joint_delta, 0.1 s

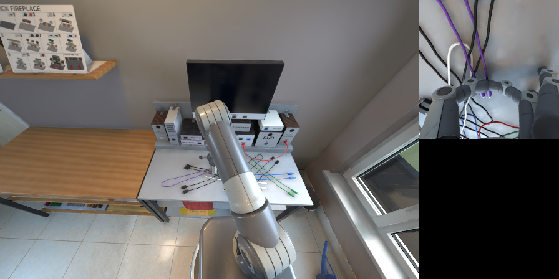R joints -24 54 -14 105 13 27 -4, 565 89 13, 0 -7 -100, 99 -11 1, 0, tips 0 -11 156, 30 107 170, 0 6 158, -30 103 173. Torso joints 812. Base. Camera 19 153 921, 68 -3 -74, -4 -100 0

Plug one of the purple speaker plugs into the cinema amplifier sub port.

R497490496502491521497500t500503497i500500499m500493495r500507496 B500500500
